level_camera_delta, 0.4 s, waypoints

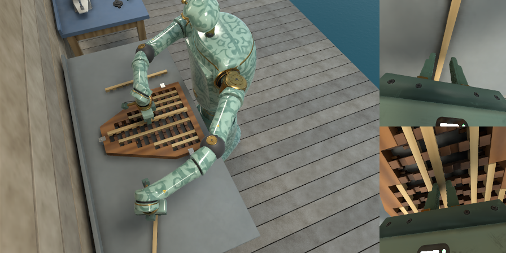R -189 1006 643, 1 100 0, -37 0 93, 15. L -131 1019 213, 0 100 1, 100 0 3, 32. Base. Camera 1080, 1 86 52, 100 -1 0

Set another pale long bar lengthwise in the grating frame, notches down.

R500516500500500500485 L502514500500501500500 B500500500
